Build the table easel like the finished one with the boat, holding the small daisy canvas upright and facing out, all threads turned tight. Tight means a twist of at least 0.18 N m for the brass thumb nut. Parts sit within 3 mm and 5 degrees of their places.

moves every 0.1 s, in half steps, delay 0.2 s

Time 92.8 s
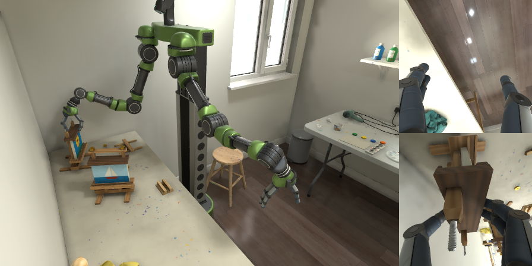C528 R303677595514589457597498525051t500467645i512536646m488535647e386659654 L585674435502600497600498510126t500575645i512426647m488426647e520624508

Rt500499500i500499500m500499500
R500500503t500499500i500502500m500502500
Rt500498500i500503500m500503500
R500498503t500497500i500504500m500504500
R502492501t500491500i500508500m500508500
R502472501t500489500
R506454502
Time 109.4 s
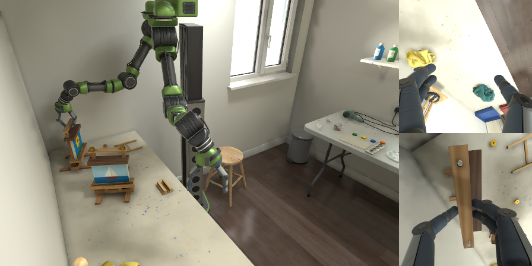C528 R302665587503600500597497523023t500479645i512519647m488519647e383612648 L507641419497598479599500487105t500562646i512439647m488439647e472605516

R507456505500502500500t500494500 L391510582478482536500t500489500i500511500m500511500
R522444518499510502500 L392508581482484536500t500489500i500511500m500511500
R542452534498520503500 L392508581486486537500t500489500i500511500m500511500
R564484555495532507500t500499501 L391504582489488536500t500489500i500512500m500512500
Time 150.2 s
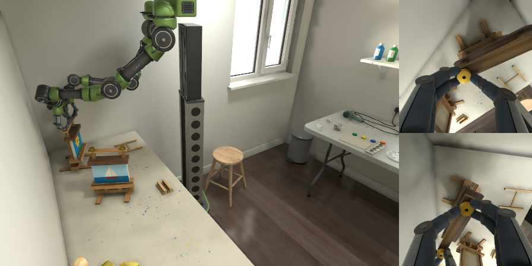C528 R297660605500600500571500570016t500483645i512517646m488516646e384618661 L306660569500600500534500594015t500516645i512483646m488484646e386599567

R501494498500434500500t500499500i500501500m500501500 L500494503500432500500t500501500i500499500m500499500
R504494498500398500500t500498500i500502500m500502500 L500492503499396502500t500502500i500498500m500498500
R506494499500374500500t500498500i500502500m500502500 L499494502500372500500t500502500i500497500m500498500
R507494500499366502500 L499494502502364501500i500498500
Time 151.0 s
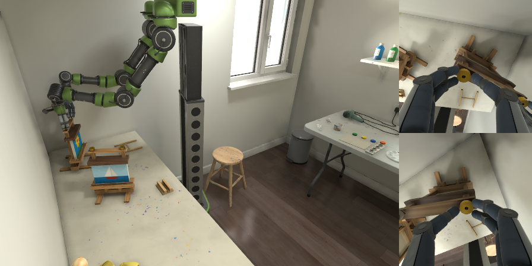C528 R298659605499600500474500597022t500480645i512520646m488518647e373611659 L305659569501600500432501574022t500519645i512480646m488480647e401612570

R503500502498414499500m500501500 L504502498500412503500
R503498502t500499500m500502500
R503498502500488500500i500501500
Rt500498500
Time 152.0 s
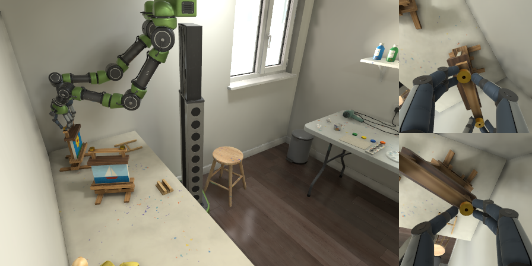C528 R298660605499600500419500558025t500478645i512521646m488520647e362600654 L305660569499600500401499513022t500519645i512480646m488480646e409618574

hold
Li500499500
Lt500501501
hold
Rt500504500i500495500m500495500 Lt500496500i500505500m500505500
R504496501 L502500501t500495500i500505500
R504496501500504500500t500504500 L502500501500504500500t500495500m500505500
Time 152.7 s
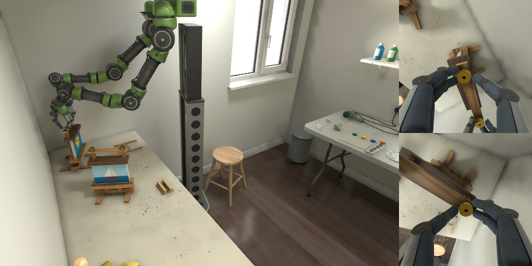C528 R298660605499600500419500558025t500478645i512521646m488520647e362599654 L305660569499600500401499513025t500522646i512479646m488479647e409618574

R506496499500508500500t500499500i500499500m500499500 L502498501500508500500t500499499i500500499m500501499
R506496499500536500500t500504499i500497499m500497499 L500498503500536500500t500496498i500503499m500504499
R504496498500576500500t500508497i500494497m500493497 L499498504498578499500t500492496i500506497m500507497
R502498497500612500500t500506498i500495498m500494498 L501496506498614499500t500491497i500508498
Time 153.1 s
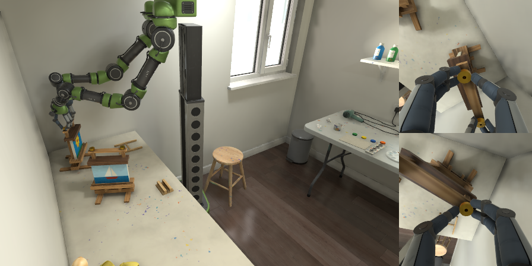C528 R298660605499600500421500561019t500481645i512517647m488517647e362600654 L305660569500600500401500517018t500518645i512482646m488483647e408618574

R500498497498632499500t500506498i500495499m500493498 L504496505500634500500t500491497m500507497
R500496497497638500500i500495499 L507496505502640501500i500508498m500507498
R498496499497638500500t500507498i500494498m500492498 L507496505502642501500
R498498499497638500500i500493497m500492497 L506496502502642501500
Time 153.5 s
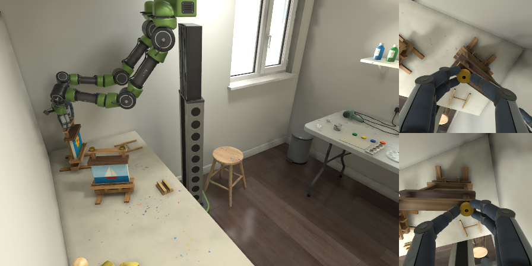C528 R297660605500600501477499597016t500483645i512516646m488516647e370609658 L305660569501600499434501575015t500516644i512483646m488484646e403614571

R500498503499638502500t500508497i500492497m500491497 L504498501502642501500
R502498504499612502500 L504498498503614500500
R502498504499566502500 L504496501501568498500
R502498501
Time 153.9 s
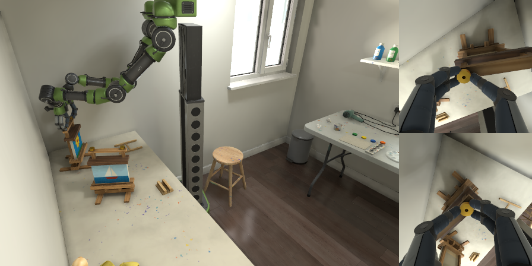C528 R297660605501600500549500587016t500483645i512516646m488516647e381617661 L306660569499600499504501600015t500516644i512483646m488483646e391604567

hold
hold
L502498501500500500500
hold
hold
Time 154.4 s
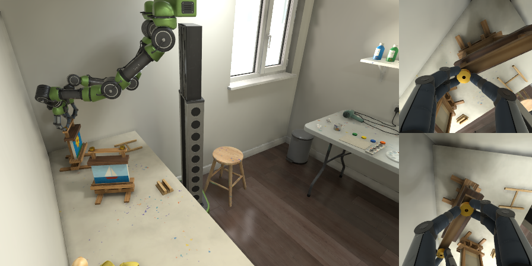C528 R297660605500600499572501570015t500483645i512516646m488516647e384618661 L306660569500600500534500594015t500516644i512483646m488484646e386599567

hold
R502498501500490500500t500504499i500496499m500496499 L503496502500488500500t500496499i500504499m500504499
R501498498500472500500t500499500i500499500m500499500 L505496503500470500500t500499500i500501500m500501500
R502496497502434501500t500498500i500502500m500502500 L502496504500432500500t500501500i500499500m500499500
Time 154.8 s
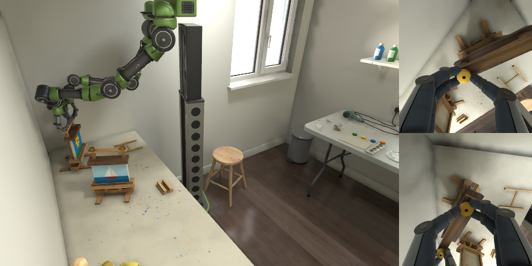C528 R297660605500600499571500570015t500483645i512516646m488516647e384618661 L306660569500600500533500594015t500516644i512483646m488484646e386598567

R504494498502398501500t500497500i500503500m500503500 L502494504500396500500t500503500i500497500m500497500
R506494499499374502500 L499494502502372501500
R506494499497366500500 L499494502500364503500
R507496500497366500500t500501500 L497496500500364503500
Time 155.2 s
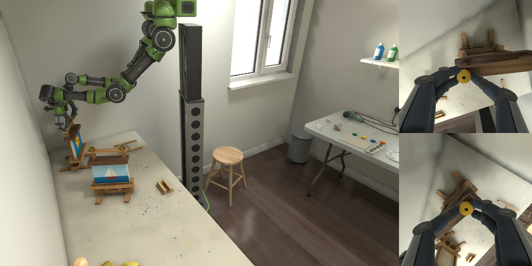C528 R297659605500600501535499594021t500480645i512519646m488518647e381616661 L306660570500600499489501599021t500519645i512481647m488480647e392604568

R506498502500368500500t500501500 L497500500502366501500
R504500505500368500500i500499499 L501502498502368501500
R502502504500376500500 L505504496500374503500
R503500502498414499500 L504502498500412503500
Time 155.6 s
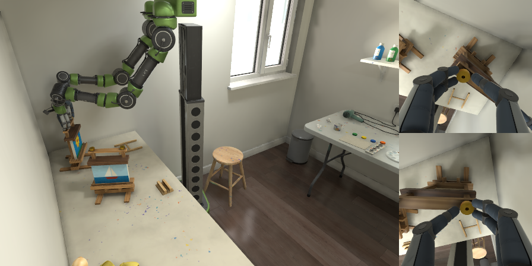C528 R298659605499600500465500593022t500480645i512520647m488519647e370609658 L305659569500600500425501566023t500519645i512480647m488479647e403614571

hold
R503498502t500499500i500501501m500501500 Lt500501500
R502498501500498500500 Lt500502501
hold
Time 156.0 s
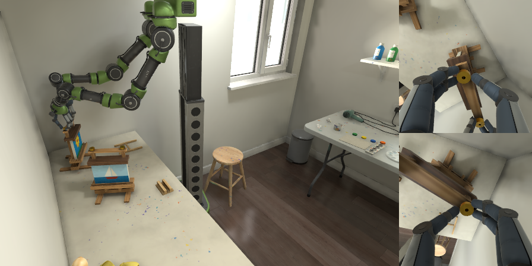C528 R298660605500600499419500559022t500480645i512519646m488519647e362600654 L305660569499600501401499514023t500519645i512480647m488480647e408618574

Rt500499500i500501500m500501500
Rt500503501i500496500m500495500 Lt500496500i500504500m500505500
Ri500495500 Lt500495500i500505500
R503498502500502500500t500504500 Lt500498500i500501500m500501500
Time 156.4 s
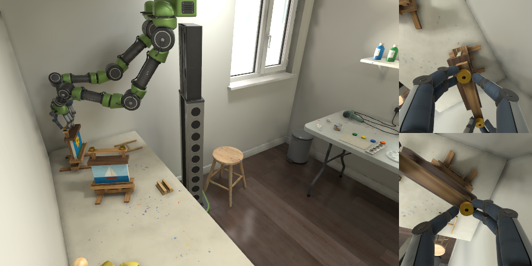C528 R298660605500600499419500558024t500479645i512520647m488520647e362599654 L305660569499600500401499514024t500521646i512480647m488480647e409618574

R504498501500506500500t500502499i500499499m500498499 L502498501500506500500t500496499i500503499m500503499
R504498501500518500500t500505498i500497499m500496498 L500496503500518500500t500492497i500506498m500506498
R504496498500556500500t500506497i500496498m500495497 L500496503498556499500t500490496i500508497m500508497
R502496497500596500500t500507498i500494499m500493498 L501496506498598499500
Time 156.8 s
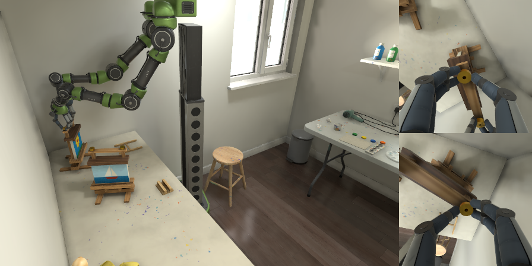C528 R298660605500600499420500560018t500482646i512517647m488517647e362600654 L305660569500600500401500516018t500518645i512482647m488483647e408618574

R501496498500624500500i500494498 L503496507500628500500t500491496i500509497m500509497
R500496497500636500500t500506498 L505494506502638501500
R498496499498638499500t500506498m500493498 L507494505502642501500t500491497
R498496499497638500500t500507497i500493497m500492497 L508496503502642501500
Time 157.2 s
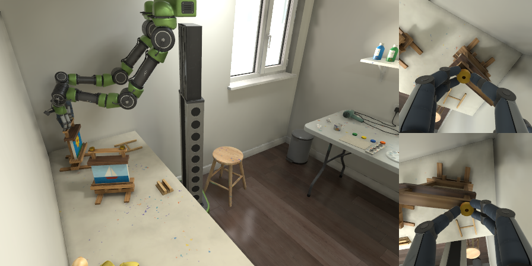C528 R297660605500600500466499594016t500483645i512516646m488516647e369607658 L305660569501600499427501568015t500516644i512483646m488484646e404615571

R499498502499638502500t500508497i500492497m500491497 L504496501502640501500
R502498504499630502500t500509497 L504496498502632501500
R502496504498590503500 L504496501503592500500
hold
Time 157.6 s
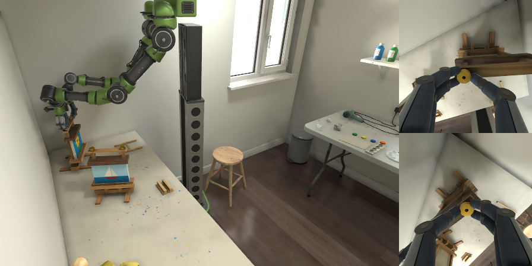C528 R297660605501600500539500592015t500483645i512516646m488516646e380616661 L306660570500600499494501600015t500516645i512483646m488484646e393606568

Rt500507497i500494498m500493498 L503496502500514500500
Rt500506498i500495499m500494498
hold
hold
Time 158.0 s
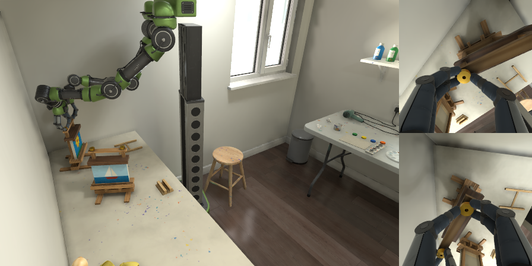C528 R297660605499600499571501570016t500483645i512516646m488516647e384618661 L306660569500600500534500594015t500516645i512484646m488484646e386599567

Ri500495498
R503496502500502500500
hold
L504494501
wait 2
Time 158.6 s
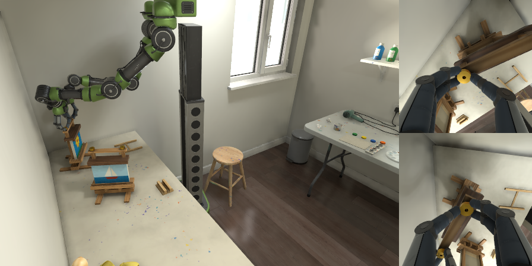C528 R297660605499600499572501570016t500483645i512516646m488516647e384618661 L306660569499600500534500594015t500516645i512484646m488484646e386599567

hold
R503496500500488500500t500503499i500497499m500497499 L503494502500488500500t500495499i500504499m500504499
R501496498500470500500t500501500i500499500m500499500 L502494504500470500500t500499500i500500501m500500501
R502494497500434500500t500498500i500502500m500502500 L502494504500432500500t500501500i500499500m500499500
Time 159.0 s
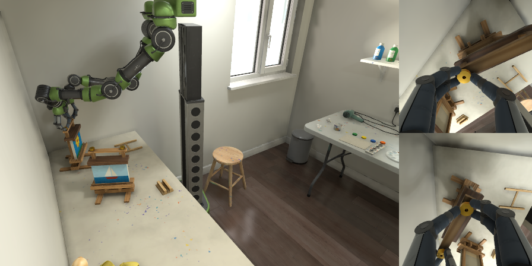C528 R297660605499600499572501570016t500483645i512516646m488516647e384618661 L306660569500600500533500594015t500516645i512484646m488484646e386599567

R504492498500398500500t500497500i500503500m500503500 L502492504500396500500t500503499i500497499m500498499
R506492499500374500500i500503500m500503500 L500494503500372500500m500498499
R507494500500366500500t500498500 L499494502502364501500
R507498500500366500500 L497498500502364501500t500501500
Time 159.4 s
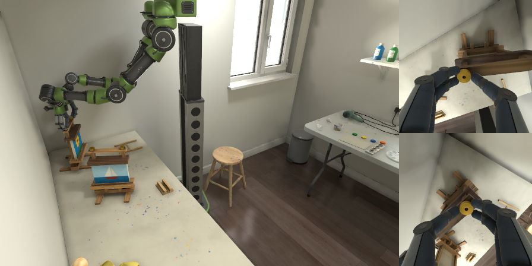C528 R297659605500600500544500590020t500481645i512518647m488518647e381617661 L306659570500600499499501600020t500518645i512482647m488481647e392605568

R506500502499368502500 L498500499502366501500
R505500503498370499500 L501502498500368503500t500501501i500500501
R502502504498376499500m500501500 L504502498500374503500
R502500504498414499500 L503502500500412503500
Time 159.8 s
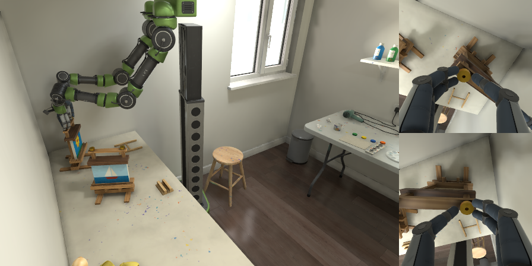C528 R298659605499600500455499589024t500479645i512520647m488520647e370609658 L305659569501600500419501558023t500520645i512480646m488480647e403614571

R503498502498456499500
hold
hold
Lt500501500
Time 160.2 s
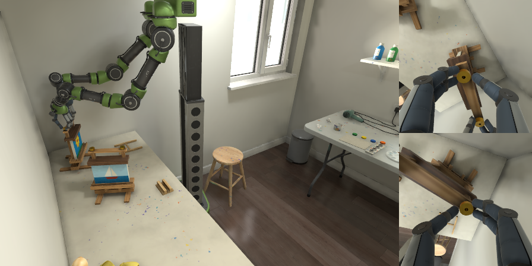C528 R298660605500600499419501558025t500479646i512520647m488520647e362600654 L305660569500600500401499514024t500521646i512480647m488480647e408618574

Li500499500m500499500
hold
hold
R502500501 L504500501
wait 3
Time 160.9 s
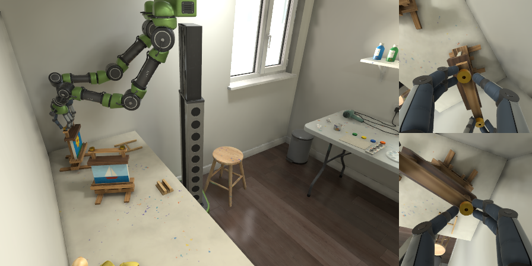C528 R298660605500600499419501558025t500479646i512520647m488520647e362599654 L305660569500600500401500514025t500522646i512479647m488479647e408618574

R503498500t500504500i500495500m500495500 L500498500t500496500i500505500m500504500
R503498500502502501500t500503499i500497499m500497499 Lt500495500m500505500
R504498498502506501500t500506498i500495498m500494498 L499496502500506500500t500495500i500505500m500505500
R506496499500518500500t500501500i500499500m500498500 L499496502500518500500t500498499i500502499m500501499
R504496498500556500500t500504499i500496499m500496499 L500496503500556500500t500495498i500504498m500504498
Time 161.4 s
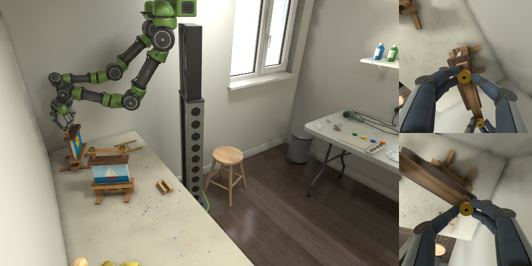C528 R298660605500600500419500559019t500481645i512518646m488518647e362599654 L305660569500600500401500514019t500518646i512482647m488482647e408618574

R504496498500596500500t500508498i500493498m500493498 L501498506498598499500t500492497i500507497m500506498
R501498498500624500500t500510497i500492498m500491497 L504496505500628500500t500494498i500506498m500504499
R500496497497636500500i500493498m500491497 L505496506500638500500t500494498i500507498m500505499
R498496499497638500500i500492498m500490497 L507496505502642501500
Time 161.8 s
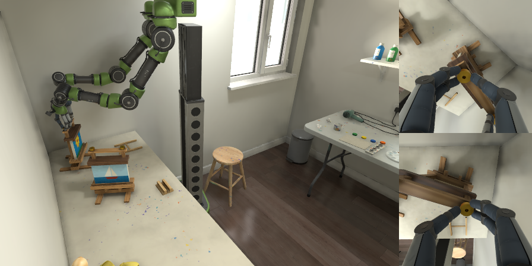C528 R298660605500600501448499585016t500483645i512516646m488517647e366604656 L305660569501600499414501551016t500516645i512483646m488483646e406616573

R498496499497638500500t500508497 L507496505502642501500
R499498502499638502500i500492497 L504496501502640501500t500493498i500508498m500506498
R500498503499630502500 L504498498502632501500t500492497i500509497m500507497
R503498502499590502500 L504496498503592500500m500508497
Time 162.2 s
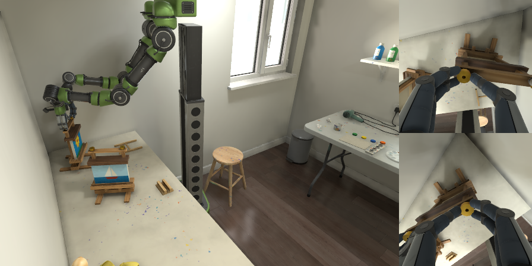C528 R297660605500600500529500596015t500484645i512516646m488517647e377614661 L306660570500600499483501599016t500516645i512483647m488483646e396609568

L504496501501546498500m500507498
hold
hold
hold
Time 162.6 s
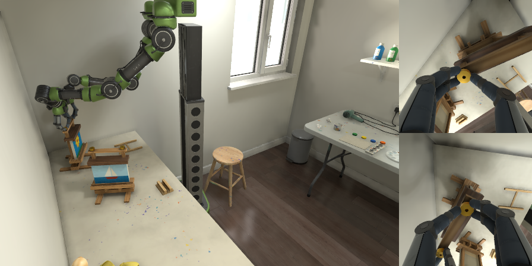C528 R297660605500600499571500570015t500484645i512516646m488516647e384618661 L306660569500600500533500594015t500516645i512483647m488484646e386599567

hold
R502498501
hold
L502496501
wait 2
R502498501499490502500t500507498i500495499m500493498 L503496502500490500500t500494498i500507498m500505498
R503496500500472500500t500502499i500498499m500498499 L504494505500472500500t500498499i500502499m500502499
R504496498500434500500t500499500i500501500m500501500 L504494505499432502500t500501500i500499500m500499500
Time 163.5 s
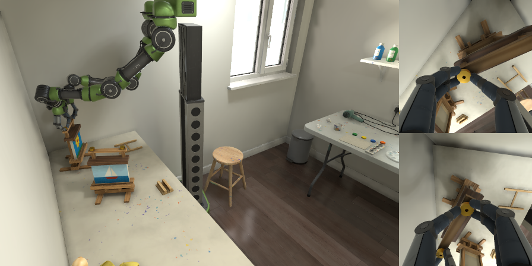C528 R297660605500600500571500570015t500484645i512515646m488516647e384618661 L306660569500600500533500594015t500516645i512483647m488484646e386598567

R504494498500398500500t500498500i500502500m500502500 L502492504499396502500t500502500i500498500m500498500
R506494499500374500500t500497500i500503500m500503500 L499492502502372501500t500503500i500497500m500497500
R506494499499366502500 L497494500502364501500
R507496500499366502500 L497498500502364501500
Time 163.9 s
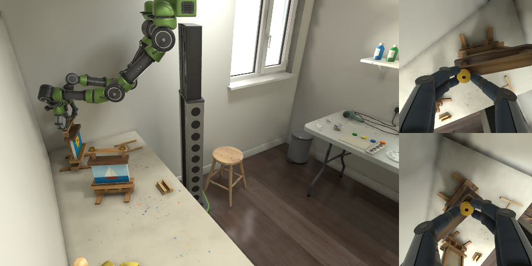C528 R297660605500600500552500585018t500482645i512517646m488517647e381617661 L306660570500600499508501600018t500517645i512482647m488482647e392605568

R506498502499368502500 L497500500502366501500
R504500505500370500500i500499499 L501502498500366503500
R502502504498378499500m500501500 L504502498500374503500
R503500502500414497500t500499500i500501500 L506502499500412503500m500501500
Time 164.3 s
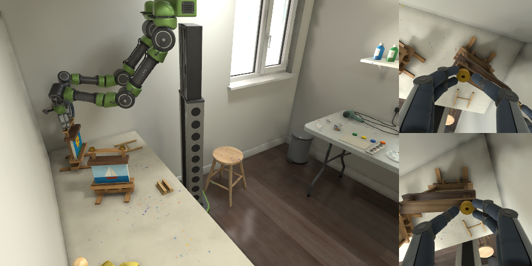C528 R298659605499600500464499593023t500480645i512520647m488520647e371609658 L305659569501600500425501567023t500520645i512480647m488479647e403614571

hold
Lt500501500
R502498501500498500500
Lt500501500
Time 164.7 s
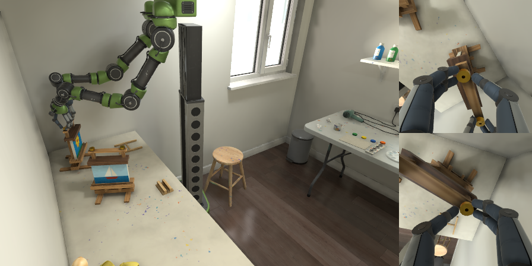C528 R298660605500600499419500559024t500479645i512520646m488521647e362600654 L305660569500600500401499514023t500520645i512480647m488479647e408618574

hold
Lt500501500
hold
Lm500499500
L503500500
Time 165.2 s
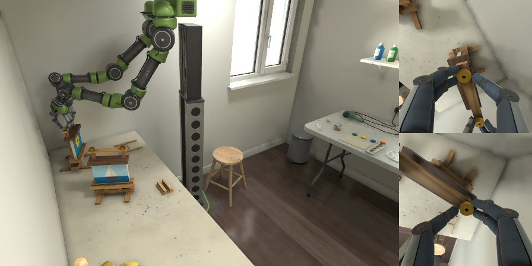C528 R298660605500600499419500558025t500479645i512521646m488521647e362599654 L305660569500600500401500514025t500522645i512480647m488480647e408618574

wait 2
Rt500504500i500496500m500494499 Lt500496500i500505500m500505500
R503498502500502500500m500494499
R503498502500506500500t500504500i500496500m500495500 L502500501500506500500m500505500
R504498501500518500500t500501500i500499500m500499500 L500498503500518500500t500501500i500501499m500501499
R504496498499556502500t500504498i500497499m500497499 L499498504500556500500t500496498i500504498m500503498
